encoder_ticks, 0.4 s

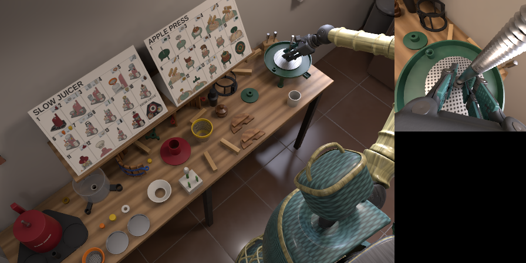R joints 142 57 12 90 -26 -34 -57, 820 -534 895, 48 40 -78, 65 -76 1, 22. Torso joints 524. Base. Camera -47 446 2323, 45 -22 -87, -52 -85 -5
3669,2699,2190,3078,1757,1660,1394,22,524,0,0,2048

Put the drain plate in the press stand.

3670,2699,2190,3077,1757,1659,1394,40,524,0,0,2048
